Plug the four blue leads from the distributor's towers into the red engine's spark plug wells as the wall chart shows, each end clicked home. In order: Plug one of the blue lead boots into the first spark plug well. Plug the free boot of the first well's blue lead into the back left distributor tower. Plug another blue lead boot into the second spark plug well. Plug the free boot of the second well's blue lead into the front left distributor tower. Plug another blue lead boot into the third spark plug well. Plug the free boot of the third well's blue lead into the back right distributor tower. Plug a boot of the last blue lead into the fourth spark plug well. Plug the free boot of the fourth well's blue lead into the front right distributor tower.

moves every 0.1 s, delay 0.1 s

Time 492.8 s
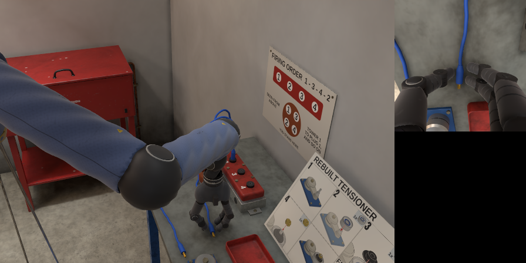C533 R515746495500600500599500517023t500476676i515522678m485521678e478621401

Rm500501500
R499501500t500504500i500496500m500496500
Rm500495500
Rt500505500i500496500
Rt500505500i500495500m500495500
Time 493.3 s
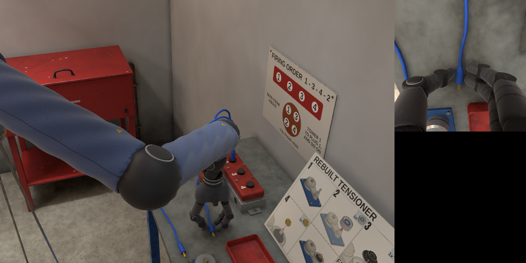C533 R515746495500600500598500517019t500478677i515520678m485519678e478621401

Rt500505500m500495500
Rt500505500i500495500m500495500
Rt500505500i500495500m500499500
Rt500500499i500495500
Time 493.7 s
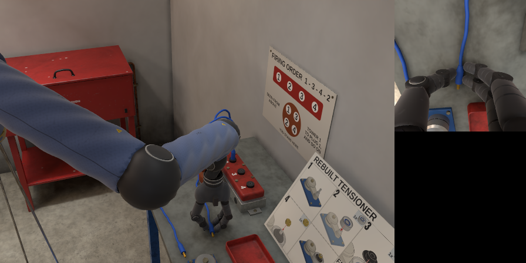C533 R515746495500600500598500517010t500481677i515514678m485515679e478621401

Rt500500499i500499500
Rt500507498i500497499m500494498
Rt500513496i500494497m500491497
Rt500517494i500491496m500488496
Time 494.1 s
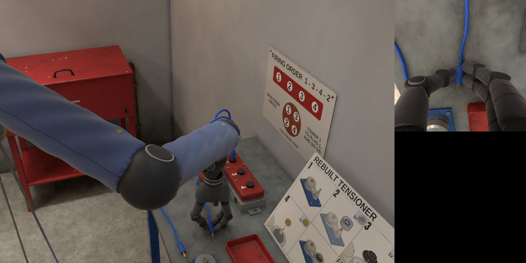C533 R516746495500600500598500517010t500481677i515512678m485515678e478622401

Ri500490496
hold
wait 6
R499500500
R499493500
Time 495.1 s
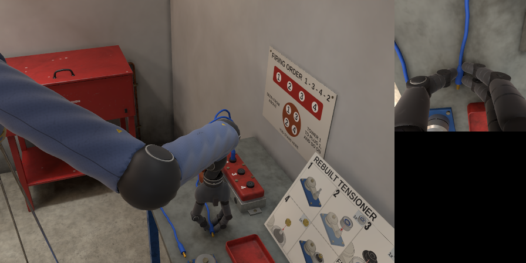C533 R515746495500600500598500517007t500483676i515512678m485514678e478622401

R499485500
R498481501
R498482501
R498488500
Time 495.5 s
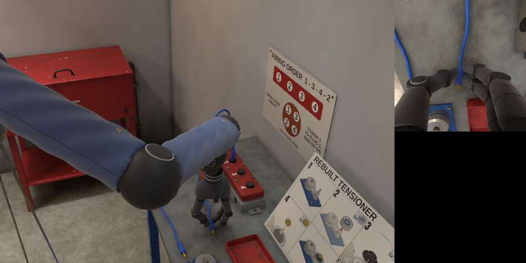C533 R515741495500600500599500517007t500484676i515513678m485514678e478619399

R499495501
hold
R499499501
hold
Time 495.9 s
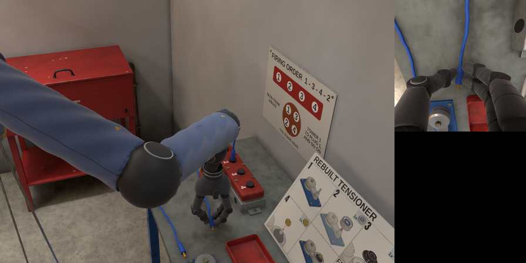C533 R515740495500600500599500517007t500484676i515513678m485514678e478619399

R498497500500500499500
R498493500501500494500e498495493
R499488501502500488500
R503481502504499480500
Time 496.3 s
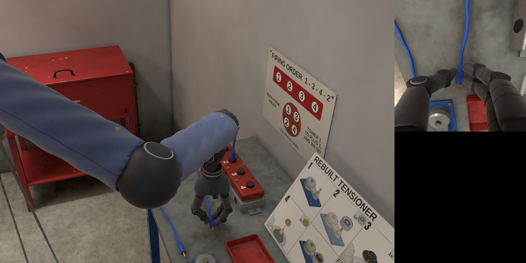C533 R516738495506600501598494517007t500484676i515513678m485514678e477617396

R508476502505498474500
R512474503507496470500
R514475505507495470500
R512479504506495475500
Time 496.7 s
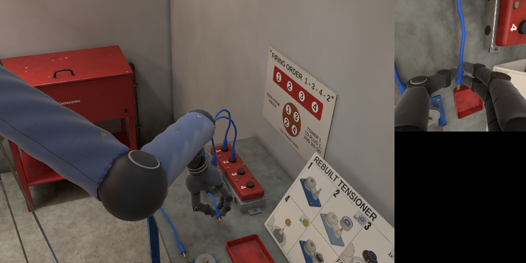C533 R521728496542590509588457519007t500484676i515513678m485514678e469616383

R509484504506496481500e475506469
R508488503505496484500e473511469
R508489503505496485500e474511473
R509489502506496485500e476508476
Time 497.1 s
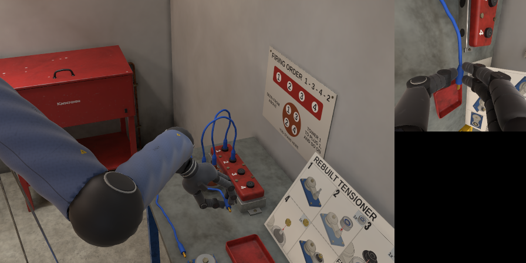C533 R526722498562577516574436520007t500484676i515513678m485514678e462618375

R509489503508496486500e477509478
R509490503510496487500e478513482
R510490503511496487500e480515486
R511490503512497487500e482518490
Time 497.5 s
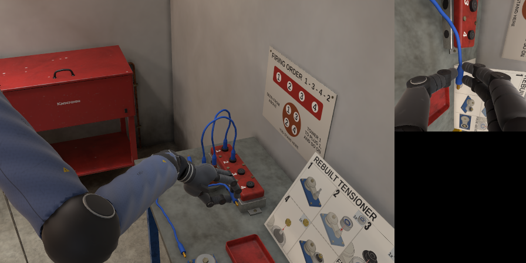C533 R531718499575560528559421515007t500484676i515512678m485514678e452624366

R513490509519497488500e485522496
R514491516528498488500e490526503
R515491520533499491500
R513495524535500495500
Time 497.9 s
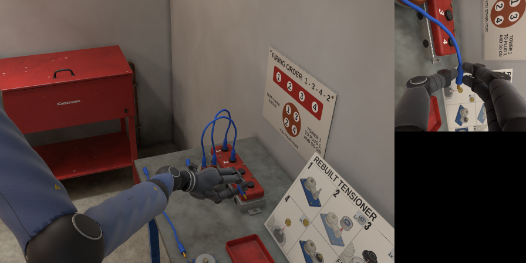C533 R537713504581537545546412490007t500484676i515512678m485514679e448633367

R510498528535500500500
R506501530535499505500
R505500530533498511500e502525520
R503500530531496515500e504518518
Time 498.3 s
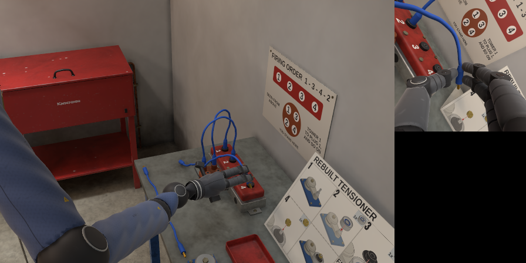C533 R542712516580514558549430449007t500484676i515512678m485514679e448646375

R501501532530494516500e503518517
R499504533529493517500e501521519
R498504534527493517500e501522521
R496505534524493516500
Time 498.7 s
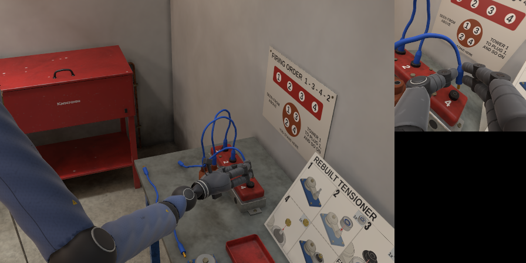C533 R542713528573505568565466432007t500484676i515512678m485514679e448653381

R495506530516494511500
R496505522506496504500
R497501513501497501500
hold
